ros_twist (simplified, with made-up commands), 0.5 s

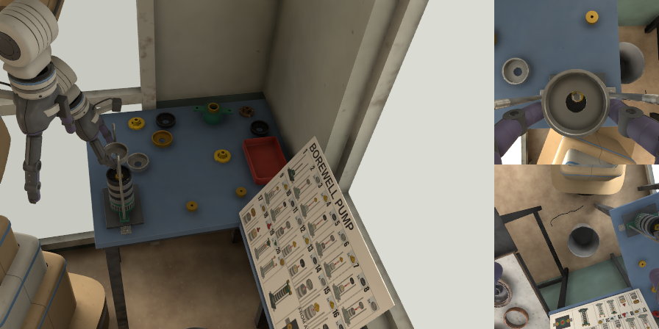R 339 -67 443, 0 0 -100, 0 100 0, 126, tips 0 -74 146, 0 74 147. L 338 167 207, 35 15 -93, 39 -92 0, 51, tips 0 33 146, 0 -34 146. Base. Camera 649 -576 1080, -1 67 -75, 98 14 11

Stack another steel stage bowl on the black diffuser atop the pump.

right_twist: {linear: {x: 0.000, y: 0.000, z: 0.000}, angular: {x: 0.00, y: 0.00, z: 0.00}}
right_gripper: {position: 0.126}
right_thumb: {thumb_x: 0.000, thumb_y: 0.000, thumb_z: 0.000}
right_index: {index_x: 0.000, index_y: 0.000, index_z: 0.000}
left_twist: {linear: {x: 0.005, y: 0.000, z: -0.096}, angular: {x: 0.00, y: 0.00, z: 0.00}}
left_gripper: {position: 0.036}
left_thumb: {thumb_x: 0.000, thumb_y: 0.000, thumb_z: 0.000}
left_index: {index_x: 0.000, index_y: 0.000, index_z: 0.000}
cmd_vel: {linear: {x: 0.000, y: 0.000}, angular: {z: 0.000}}
